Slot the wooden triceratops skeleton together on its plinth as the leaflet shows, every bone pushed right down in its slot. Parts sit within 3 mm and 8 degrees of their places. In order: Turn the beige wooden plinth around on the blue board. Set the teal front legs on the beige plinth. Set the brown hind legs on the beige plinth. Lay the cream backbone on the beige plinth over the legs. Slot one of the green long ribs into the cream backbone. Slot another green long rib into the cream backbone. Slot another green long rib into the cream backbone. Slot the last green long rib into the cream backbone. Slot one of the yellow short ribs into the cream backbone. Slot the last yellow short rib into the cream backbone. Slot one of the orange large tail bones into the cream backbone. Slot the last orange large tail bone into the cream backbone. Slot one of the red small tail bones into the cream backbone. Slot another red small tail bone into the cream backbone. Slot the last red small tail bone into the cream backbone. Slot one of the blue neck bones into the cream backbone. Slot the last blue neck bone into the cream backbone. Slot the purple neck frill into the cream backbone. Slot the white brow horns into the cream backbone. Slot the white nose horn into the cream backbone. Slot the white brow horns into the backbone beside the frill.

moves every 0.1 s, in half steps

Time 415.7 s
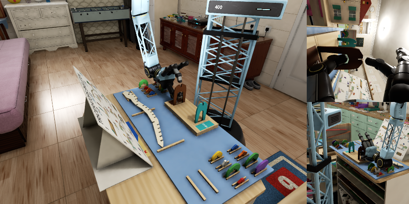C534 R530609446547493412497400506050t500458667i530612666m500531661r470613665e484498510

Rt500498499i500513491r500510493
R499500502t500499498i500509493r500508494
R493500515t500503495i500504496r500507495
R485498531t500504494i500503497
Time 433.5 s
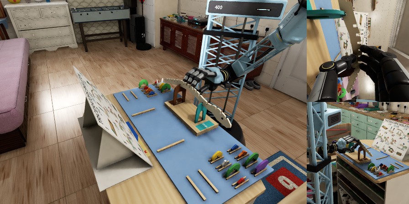C534 R540601437412499453497400509007t500485673i530513676m500515676r470516676e628507410

R500514500
R500512500
hold
R500502500
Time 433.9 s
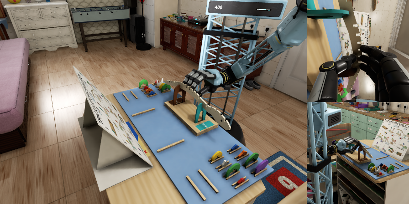C534 R540604437412499453497400509007t500485673i530513676m500515676r470516676e628509410

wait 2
R500502500
R500506500
R500508500
R500508500r500492497
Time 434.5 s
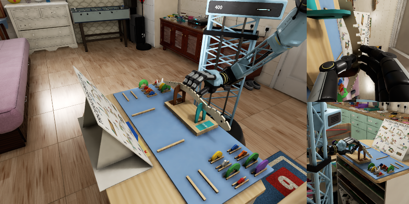C534 R540605437412499453497400509007t500485673i530513676m500515676r470516676e628510410

Rt500507497i500499499m500499499r500498499
Rt500492501i500511501m500510501r500509501
Rt500481504i500518502m500514502r500514502
Rt500478504i500518502m500517502r500517502
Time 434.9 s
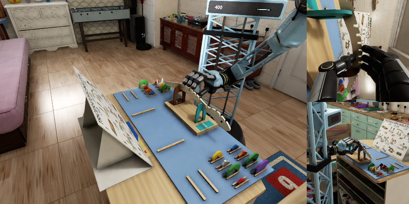C534 R540605437412499453497400509020t500480673i530522677m500523677r470522677e628511410

Rt500484503m500511501
hold
Rt500497500r500502500
R502500501
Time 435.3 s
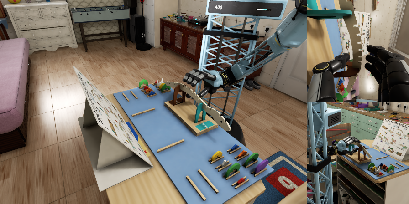C534 R540605437412499453497400509045t500464676i530533678m500533678r470533678e628511410

R513498509
R526496515
R536494521
R540494523501500498500
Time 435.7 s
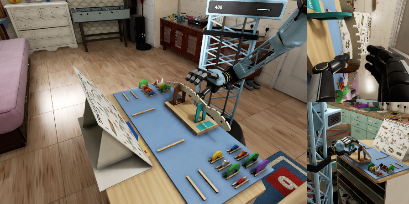C534 R545605440412499453497400509046t500464676i530533678m500533678r470533678e630511411

R536492521506500499500
R531488518513500499500
R520490513514500500500
R512492508513502499500
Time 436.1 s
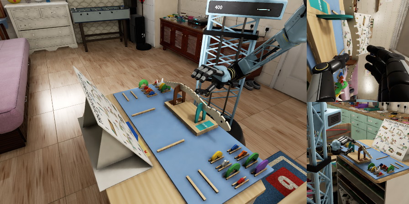C534 R551603443412503452495400502046t500464676i530533678m500533678r470533678e634508411

R502496504507502500500
hold
hold
hold
Rt500497501i500505501m500503501r500505501
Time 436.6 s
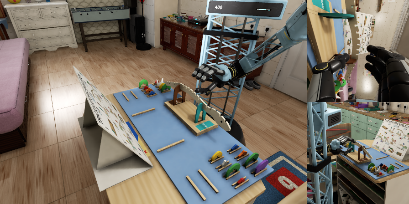C534 R552602444412505453495400499046t500464676i530533678m500533678r470533678e634506411

Rt500485505i500520503m500516504r500521503
Rt500463505i500552500m500533504r500552501
Rt500450500i500580482m500548500r500579482
Rt500457496i500567477m500538497r500566477
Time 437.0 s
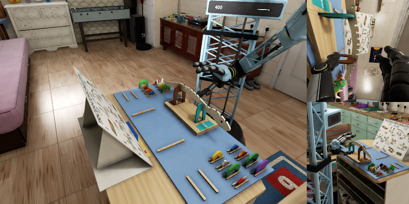C534 R552602444412505453495400499124t500426681i530599674m500574682r470598674e634506411

Rm500526495
Rt500488496i500515488r500516488
Ri500507494
Rr500504497
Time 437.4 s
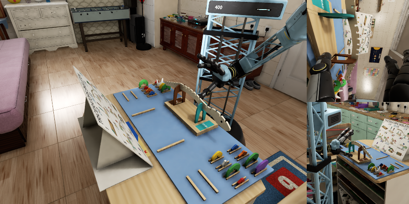C534 R552602444412505453495400499152t500409677i530623658m500590678r470623658e634506411

R499498502506500499500t500502499m500497500
R497498505513500499500t500506499m500493500
R492496509523502498500t500509499m500490500
R491496511531502496500t500510499m500490499
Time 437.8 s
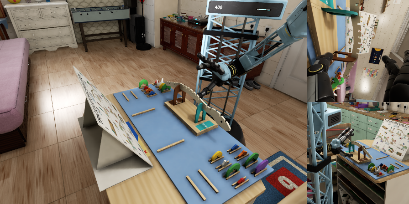C534 R551602445411511455494401488142t500416676i530624657m500581679r470625657e634503410

R490496512537504495500t500510499m500490499
R490496512538504496500t500508500m500490500
R487498513539506495500t500507500m500490500
R487498513538508493500t500506500m500489500
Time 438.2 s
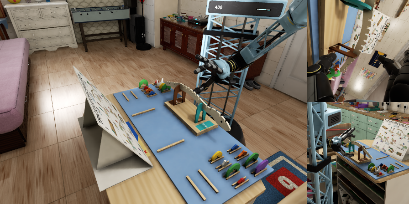C534 R548602448411525462490408462120t500426676i530624657m500569678r470625657e630493410

R483496515538512493500t500507500m500489500
R482498517538512493500t500507500m500489500
R481498519538512493500t500508500m500489500
R479500522536514492500t500508500m500488500
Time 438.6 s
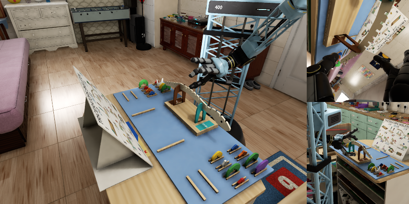C534 R545602452410536477483421441098t500433676i530624657m500555678r470625657e624479409

R476500522534518491500t500509500m500488500
R472500525533520490500t500509500m500495500
R468500527532522487500t500509500m500495500
R465500532529524485500t500509500
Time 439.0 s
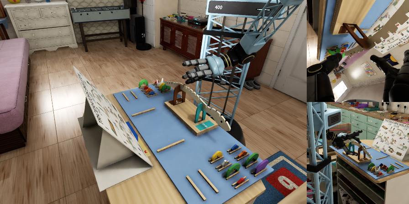C534 R539602458411546499469438428080t500443676i530624657m500547678r470625657e614468411

R461502534525524480500t500509500
R460504536520526477500t500503500m500499500
R459504538513526473500t500505500i500498502m500489499r500498501
R461504539507526471500t500501500i500501500m500499500r500499500
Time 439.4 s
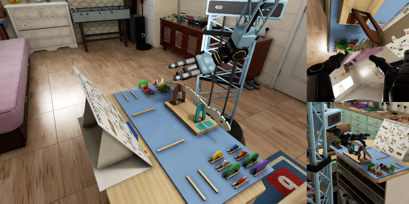C534 R532604466421558520448454428068t500449676i530624657m500541678r470623658e597456414

R462504537502524468500t500504499m500502500r500501499
R462506533496522466500t500503500
R466506530492520464500
R469506530490518465500
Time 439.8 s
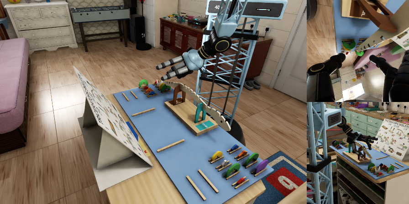C534 R525605473440575528429466438069t500452676i530625656m500545678r470625656e576443423

R471506526488516464500t500501500
R472508525485514464500
R474510521483512463500
R477510521483510463500e391458591
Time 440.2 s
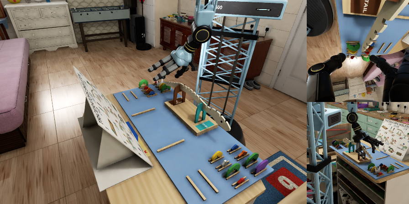C534 R521608477463589525417480448069t500452676i530625656m500545678r470625656e554433438

R479510517482508465500e398466591
R482512517482506465500e401476593
R483514515483504467500e398486598
R483520515484504470500
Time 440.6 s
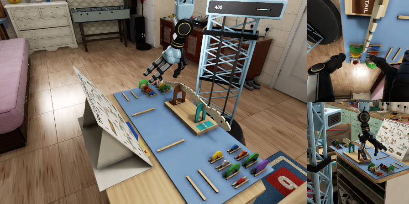C534 R518610481484598516412494452069t500452676i530625656m500545678r470625656e535428455

R487526513487502475500
R489536510491502485500
R494536506495500492500
R499524502
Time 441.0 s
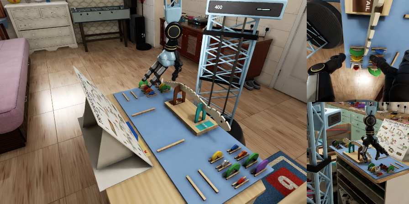C534 R516617483494599511412500453069t500452676i530625656m500545678r470625656e521432467

R500508500498500499500
hold
hold
R500518504500502500500
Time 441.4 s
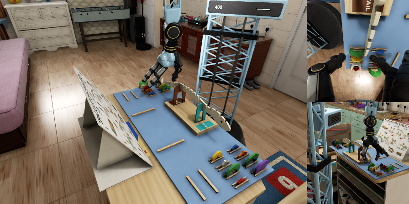C534 R516617483494599511412500453069t500452676i530625656m500545678r470625656e519433468

R499536509500504500500
R498548511
R496546507
R498538503
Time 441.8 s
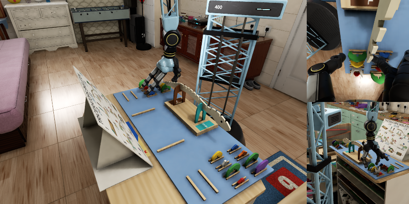C534 R515627484495599511411500455069t500452676i530625656m500545678r470625656e513442469

R499526502
R500514500
hold
hold
Rt500502500m500498500
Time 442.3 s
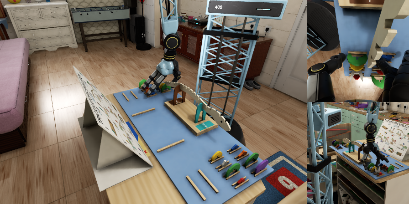C534 R515629484495599511411500455069t500452676i530625656m500545678r470625656e511445469

Rt500505500m500495500
hold
Rt500505500m500495500
Rt500505500m500495500
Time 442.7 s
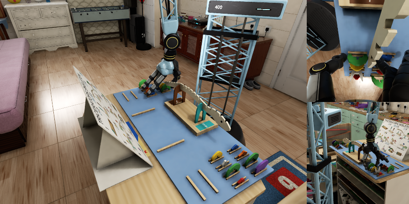C534 R515629484495599511411500455059t500457676i530625656m500540678r470625656e511445469

Rt500505500m500495500
Rt500501500m500499500
Rt500503499i500498502m500495499r500498502
Rt500506499i500494505m500490498r500493506
Rt500508498i500493506m500487497
R500498500i500493506m500488498r500493506
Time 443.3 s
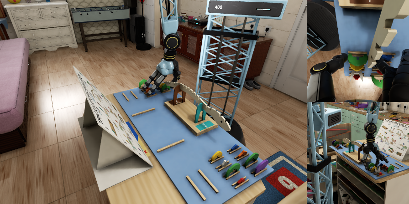C534 R515629484495599511411500455056t500459676i530620661m500538678r470620661e511445469

R500488500t500509499i500492506m500488498r500492506
R500474500i500492506r500492506
R500452500i500492506r500492506
R501434498i500492505m500487498r500492505
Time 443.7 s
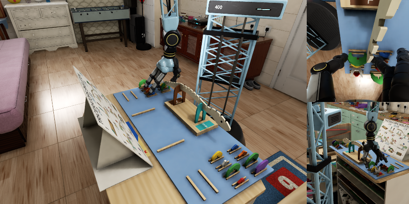C534 R515624484494599511411500455055t500460676i530612667m500538678r470612668e514440470

R504416493
R505406489
R509400479t500508498i500495503r500495503
R513400473501500498500i500494503r500494503
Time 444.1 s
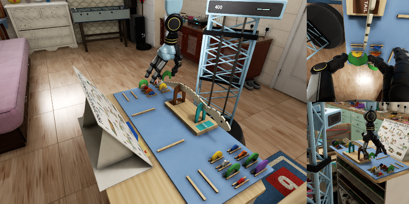C534 R516606482494599510411500455055t500460676i530605672m500538678r470605672e527422469

R517406459
R524416449e621432464
R529430433i500496502m500487497r500496502e615448462
R534444422e606462466
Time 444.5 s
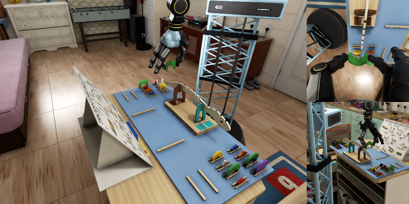C534 R521589472495599510411500455055t500460676i530599675m500538678r470599675e550407464

R539462411e597478458
R542480406502498501500e588494452
R543494401e578508446
R541506400e569518445
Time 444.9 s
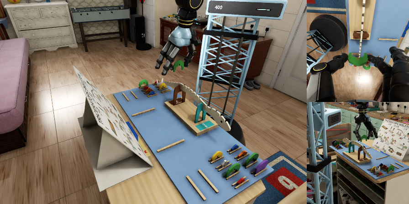C534 R528583454494599511411500454055t500460676i530596676m500538678r470596676e568405455

R543516401e560528444
R543524404e555534445
R542530406500498500500e549538446
R540534409e544542447
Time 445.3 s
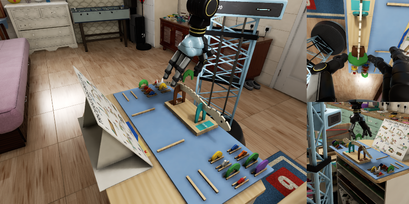C534 R537588434494599511411500454055t500460676i530596676m500538678r470596676e580411443

R534538422e532544454
R529542438e521542461
R517542463e505538470
R508536481
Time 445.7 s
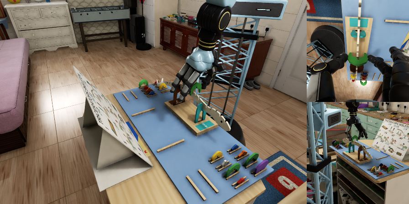C534 R542596421494599512412500453055t500460676i530596676m500538678r470596676e585420434

R500524496
hold
hold
hold
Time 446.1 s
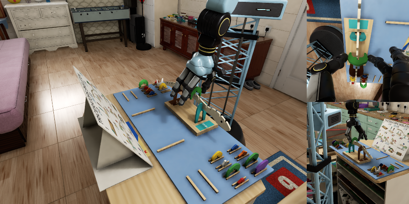C534 R542599420494599511412500453055t500460676i530596676m500538678r470596676e584423433

hold
R501504503497500501500
R504508505496500502500
R502510504
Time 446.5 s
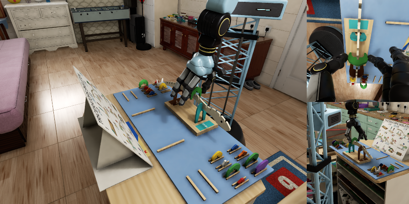C534 R543600421494599510412499453055t500460676i530596676m500538678r470596676e583423433

R502512501
R500516500
R499518502
R499518502
